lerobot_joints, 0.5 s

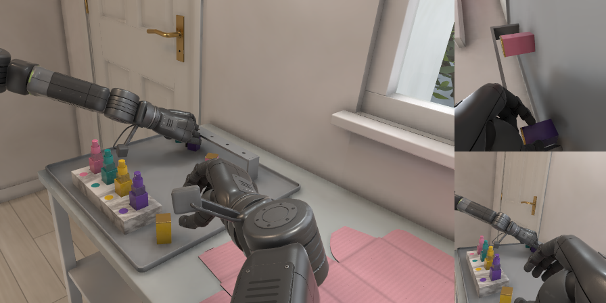R joints 57 78 -54 114 148 -38 -41, 431 -185 158, -9 71 -70, 66 57 50, 36, tips 15 21 124, 21 72 125, 4 72 125, -12 73 122, -28 75 109. L joints 88 39 -97 80 26 -25 -1, 728 194 40, 76 33 -56, -40 92 0, 10, tips 15 -29 124, 16 -65 125, 6 -43 65, -10 -40 59, -21 -39 53. Torso joints 185. Base. Camera 149 -551 472, 62 65 -44, 74 -67 5
{"right_j1.pos": 57.0, "right_j2.pos": 77.7, "right_j3.pos": -53.8, "right_j4.pos": 114.2, "right_j5.pos": 147.5, "right_j6.pos": -38.3, "right_j7.pos": -40.5, "right_grip.pos": 38, "right_thumb_x.pos": 15.0, "right_thumb_y.pos": 20.9, "right_thumb_z.pos": 124.5, "right_index_x.pos": 21.0, "right_index_y.pos": 72.4, "right_index_z.pos": 125.4, "right_middle_x.pos": 4.1, "right_middle_y.pos": 72.3, "right_middle_z.pos": 125.4, "right_ring_x.pos": -12.4, "right_ring_y.pos": 73.0, "right_ring_z.pos": 121.7, "right_little_x.pos": -27.6, "right_little_y.pos": 74.8, "right_little_z.pos": 109.4, "left_j1.pos": 88.3, "left_j2.pos": 38.8, "left_j3.pos": -97.0, "left_j4.pos": 80.2, "left_j5.pos": 25.7, "left_j6.pos": -25.3, "left_j7.pos": -1.0, "left_grip.pos": 10, "left_thumb_x.pos": 15.1, "left_thumb_y.pos": -28.8, "left_thumb_z.pos": 123.9, "left_index_x.pos": 16.3, "left_index_y.pos": -64.6, "left_index_z.pos": 124.7, "left_middle_x.pos": 6.1, "left_middle_y.pos": -42.8, "left_middle_z.pos": 65.5, "left_ring_x.pos": -9.8, "left_ring_y.pos": -39.6, "left_ring_z.pos": 58.9, "left_little_x.pos": -21.2, "left_little_y.pos": -39.4, "left_little_z.pos": 53.3, "t1.pos": 184.9, "forward.pos": 0.0, "left.pos": 0.0, "turn_left.pos": 0.0}

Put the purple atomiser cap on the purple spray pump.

{"right_j1.pos": 56.9, "right_j2.pos": 77.9, "right_j3.pos": -53.8, "right_j4.pos": 114.4, "right_j5.pos": 147.6, "right_j6.pos": -38.2, "right_j7.pos": -40.6, "right_grip.pos": 38, "right_thumb_x.pos": 15.1, "right_thumb_y.pos": 20.5, "right_thumb_z.pos": 124.5, "right_index_x.pos": 20.9, "right_index_y.pos": 71.9, "right_index_z.pos": 125.7, "right_middle_x.pos": 4.1, "right_middle_y.pos": 72.3, "right_middle_z.pos": 125.4, "right_ring_x.pos": -12.5, "right_ring_y.pos": 72.9, "right_ring_z.pos": 121.8, "right_little_x.pos": -27.5, "right_little_y.pos": 75.1, "right_little_z.pos": 109.4, "left_j1.pos": 88.9, "left_j2.pos": 41.1, "left_j3.pos": -98.0, "left_j4.pos": 83.1, "left_j5.pos": 26.3, "left_j6.pos": -23.4, "left_j7.pos": -2.3, "left_grip.pos": 0, "left_thumb_x.pos": 17.1, "left_thumb_y.pos": -45.7, "left_thumb_z.pos": 118.9, "left_index_x.pos": 17.4, "left_index_y.pos": -48.6, "left_index_z.pos": 119.7, "left_middle_x.pos": 6.1, "left_middle_y.pos": -44.5, "left_middle_z.pos": 62.4, "left_ring_x.pos": -9.7, "left_ring_y.pos": -41.3, "left_ring_z.pos": 56.9, "left_little_x.pos": -21.1, "left_little_y.pos": -40.3, "left_little_z.pos": 51.9, "t1.pos": 184.8, "forward.pos": -0.1, "left.pos": 0.0, "turn_left.pos": 0.0}
